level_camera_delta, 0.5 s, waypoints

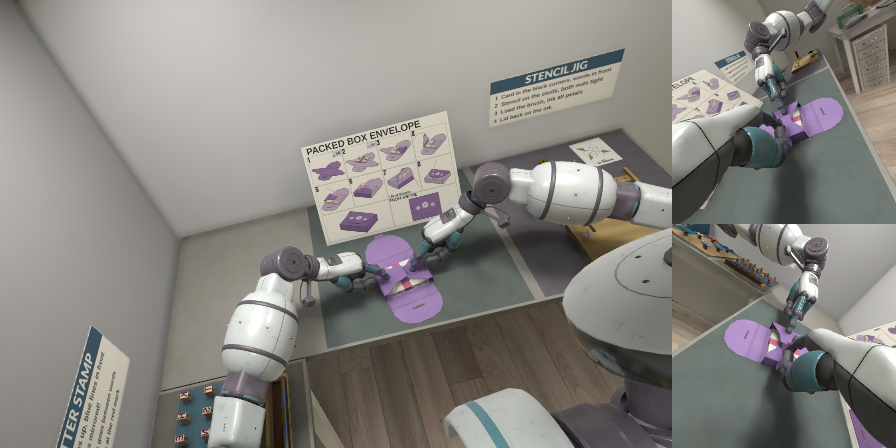R 91 966 757, -10 99 -4, -99 -10 -11, 0, tips 45 96 117, 40 136 150, 7 50 80. L -133 963 684, 17 98 6, -85 17 -50, 0, tips 44 -96 117, 40 -136 150, 8 -50 81. Base. Camera 991, -14 71 69, 98 20 0

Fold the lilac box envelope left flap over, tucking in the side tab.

R500501500500500499500t500500500i500500501m500499500 L501503500500500500500t500500500i500501500m500500500
